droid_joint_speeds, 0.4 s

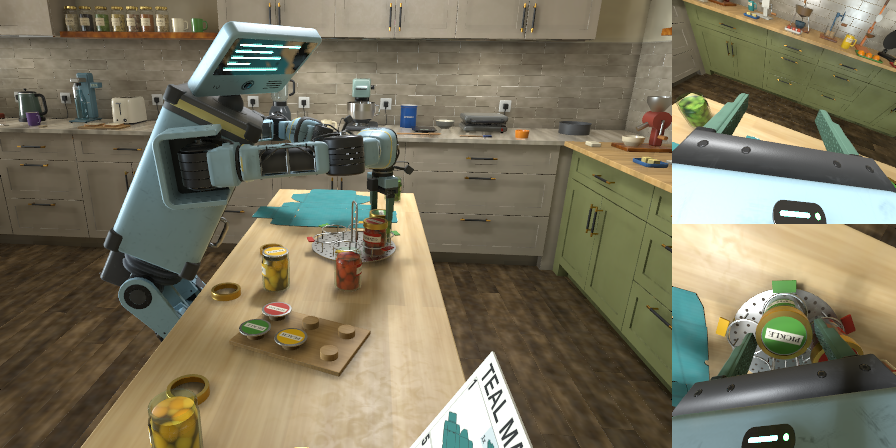R joints 121 7 -97 73 96 -85 47, 554 4 111, 1 0 -100, 32 -95 0, 81. L joints 110 65 -85 129 15 -66 -99, 594 280 250, 96 1 -27, 1 -100 0, 94. Torso joints 406. Base. Camera 238 -1381 553, 12 94 -32, 99 -12 1

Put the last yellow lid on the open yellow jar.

[0.14, 0.00, 0.04, -0.01, 0.12, -0.10, -0.02, 0.26, 0.00, 0.00, 0.00, 0.00, 0.00, 0.00, 0.00, 0.14, 0.000, 0.000, 0.000, 0.000]
